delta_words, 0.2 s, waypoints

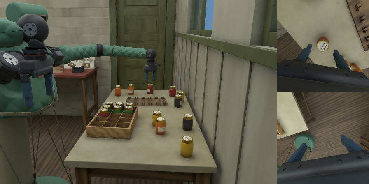R -312 212 728, 0 100 0, -14 0 -99, 110. L 102 408 1915, 0 100 0, -73 0 -68, 70. Base. Camera 526, 0 26 97, 100 0 0

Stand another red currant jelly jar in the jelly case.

R right 0 tipaway 0 L down 3 B500500500
